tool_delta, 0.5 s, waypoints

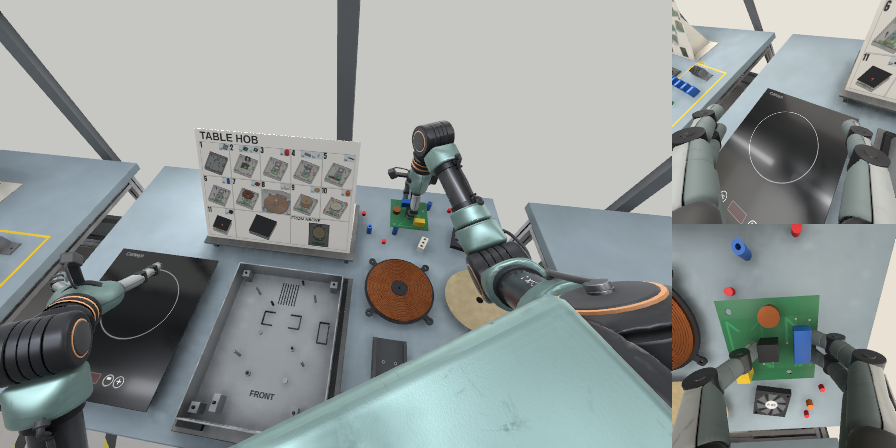R 221 585 522, 0 100 1, 15 -1 99, 51, tips 0 -34 145, 12 34 147, -12 34 147. L -443 470 237, -42 59 69, 91 24 34, 126, tips 0 75 145, 12 -74 147, -12 -74 147. Base. Head -22 52. Camera 1537, 0 79 61, 100 0 0

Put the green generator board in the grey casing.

R477444488501500500485t500522494i500481496m500481496 L500500500 B500500500
